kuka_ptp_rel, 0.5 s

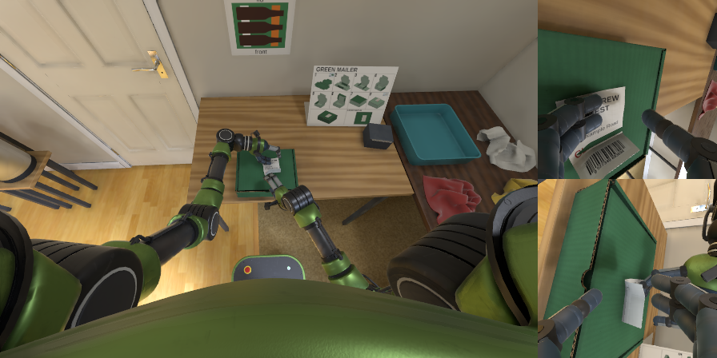R joints -27 -19 120 1 -81 -2, 449 -7 128, 75 42 -50, 44 24 86, 51, tips 0 -36 146, 12 33 147, -12 33 147. L joints -8 21 66 79 -82 88, 586 -32 118, -1 -64 -77, -1 -77 64, 41, tips 0 24 145, 12 -35 148, -12 -35 149. Torso joints 695. Base. Camera 96 24 883, 45 -3 -89, -4 -100 2

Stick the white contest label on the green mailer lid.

R: PTP_REL {A1 -1.76, A2 -0.01, A3 -7.09, A4 -1.53, A5 7.16, A6 5.52}
R: GRIP(50.1)
L: PTP_REL {A1 -0.42, A2 -3.14, A3 2.76, A4 0.03, A5 0.47, A6 -0.26}
L: GRIP(42.4)
L: SET_index({index_x 0.0, index_y 11.4, index_z -0.2})
L: SET_middle({middle_x 0.0, middle_y 12.0, middle_z -0.5})
